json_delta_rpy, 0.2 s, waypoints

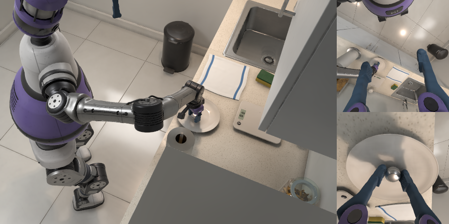R 578 -308 928, 19 3 -98, -18 98 0, 31. L 304 -47 1399, 0 0 -100, 0 100 0, 100. Camera 68 -1007 2153, 27 51 -82, 92 -38 7

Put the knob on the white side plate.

{"right": {"position": {"x": 0.0, "y": 0.0, "z": -1.0}, "grip": 0.46}, "left": {"position": {"x": 0.1, "y": -0.1, "z": 0.0}}}
